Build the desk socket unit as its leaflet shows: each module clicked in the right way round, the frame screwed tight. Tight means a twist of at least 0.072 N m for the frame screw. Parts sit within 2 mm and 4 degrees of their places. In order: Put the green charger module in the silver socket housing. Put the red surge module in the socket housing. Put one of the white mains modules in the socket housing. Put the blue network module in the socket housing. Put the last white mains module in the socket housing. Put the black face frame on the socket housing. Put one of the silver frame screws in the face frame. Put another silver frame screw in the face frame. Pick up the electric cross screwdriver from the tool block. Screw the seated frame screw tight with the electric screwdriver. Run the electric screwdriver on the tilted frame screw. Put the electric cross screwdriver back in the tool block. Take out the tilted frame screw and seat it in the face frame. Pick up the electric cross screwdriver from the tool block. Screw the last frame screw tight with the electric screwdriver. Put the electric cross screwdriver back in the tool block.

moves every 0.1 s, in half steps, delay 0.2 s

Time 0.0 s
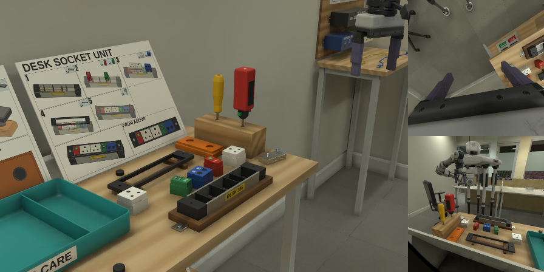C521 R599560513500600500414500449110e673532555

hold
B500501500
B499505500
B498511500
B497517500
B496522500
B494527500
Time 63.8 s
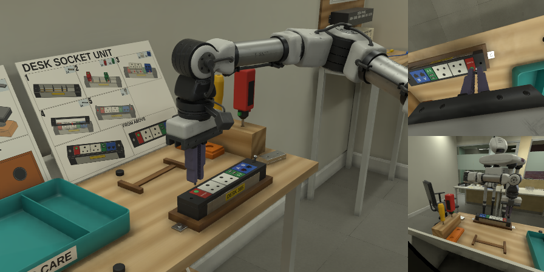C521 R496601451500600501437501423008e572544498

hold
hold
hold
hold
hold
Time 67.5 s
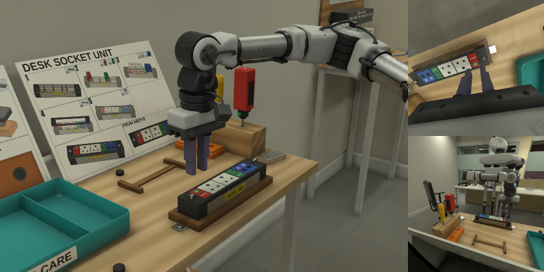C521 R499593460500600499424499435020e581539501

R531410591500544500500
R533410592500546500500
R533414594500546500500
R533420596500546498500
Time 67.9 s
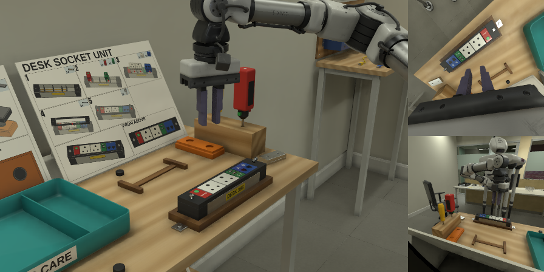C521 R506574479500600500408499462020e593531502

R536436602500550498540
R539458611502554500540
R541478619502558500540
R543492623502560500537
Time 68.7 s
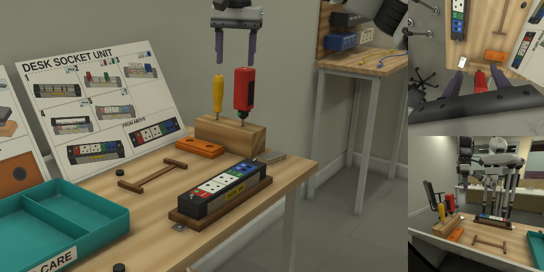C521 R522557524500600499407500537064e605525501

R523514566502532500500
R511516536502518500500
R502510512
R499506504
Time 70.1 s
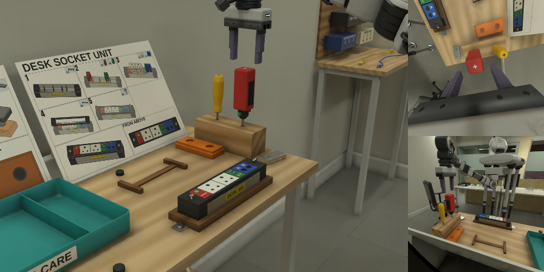C521 R528562542500600500423500563064e606528503

R500578498
R500576500
R500562500
R500546500
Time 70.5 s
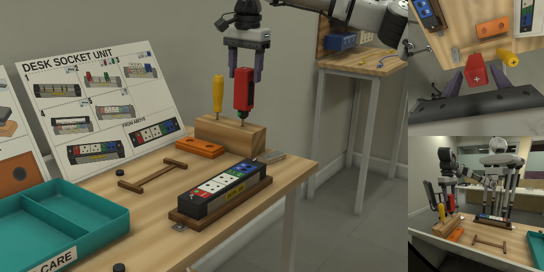C521 R528576541500600500423500563064e610534506

R500524502
hold
R500500500
R500498500500500500469
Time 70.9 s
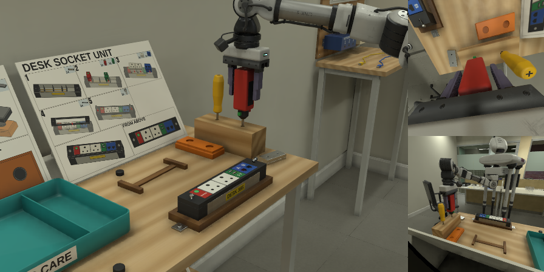C521 R528584541500600500423500563064e610537507

hold
R500500500
hold
hold
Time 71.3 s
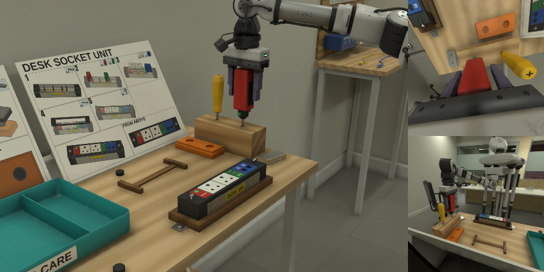C521 R528584541500600500423500563064e610537507

hold
hold
hold
hold
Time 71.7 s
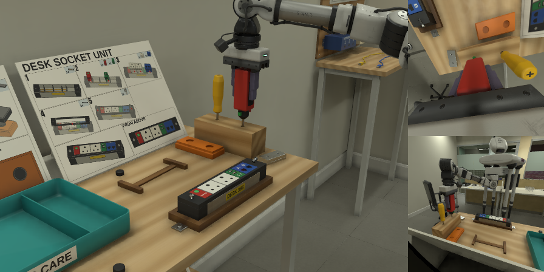C521 R528584541500600500423500563042e610537507

hold
R500482500
R500456500
R500416500
R499388496502498500500
R495384481500490500500
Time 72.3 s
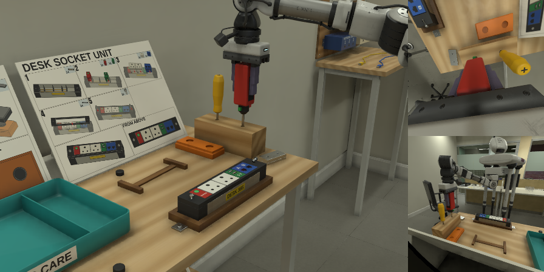C521 R528576542500600500423500563042e609534505

R488400460500482500500
R474436428500466500500
R462468400500450500500
R457490381500440500500e491486493
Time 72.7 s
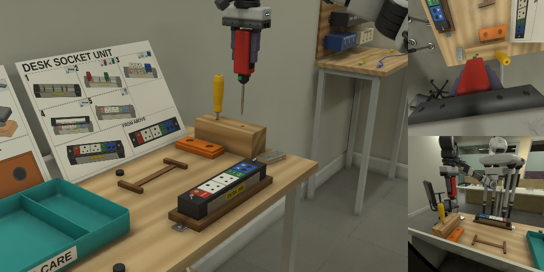C521 R525557534500600500415500553042e605525501

R456496372500438498500
R454500368500436500500
R454502368500436500500
R454508370498436500500
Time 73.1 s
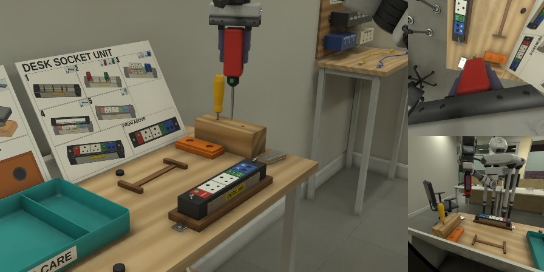C521 R516555508500600501401500512042e602523500

R454514370498436500500
R454520370500436500500
R454522372500438500500
R456524372500438500500
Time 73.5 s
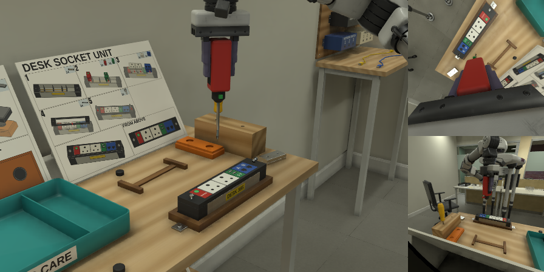C521 R507558482500600500406500467042e592524498

R456526374500438500500
R461526391500446500500
R470526413498458500500
R483522447498474500500
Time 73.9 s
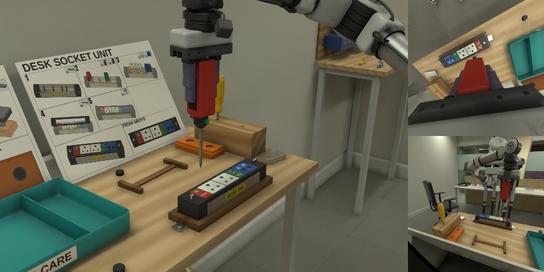C521 R498564457500600501428501431042e576527494

R492516475500488500500
R497508493500496500500
hold
hold
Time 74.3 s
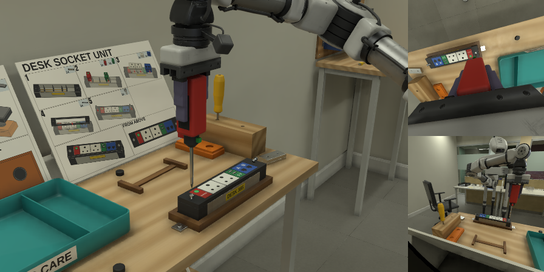C521 R495568450500600500437500422042e572530492

hold
R500498500
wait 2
R502504500
R502510502
R502518502
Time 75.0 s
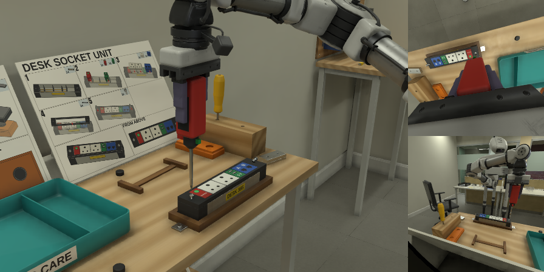C521 R495568450500600500437500422042e572530492

R500520500
R502518500
R502514500
R500516500
